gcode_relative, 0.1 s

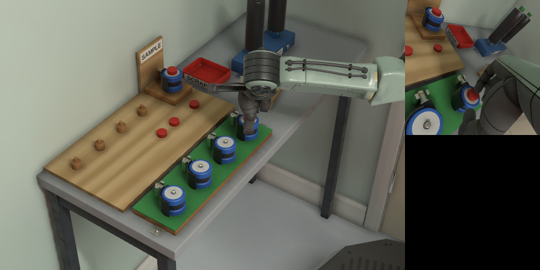R 455 12 77, 0 0 -100, 21 -98 0, 21, tips 22 28 128, 23 85 130, 8 52 88, -13 49 78. Base. Camera 195 1219 1071, 23 -73 -64, -96 -29 0

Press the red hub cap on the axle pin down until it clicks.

G91 G1 X-0.4 Y0.3 Z-4.2 A0.0 B0.0 C0.0 S20.8
M100 (middle) 0.0 -0.2 1.3
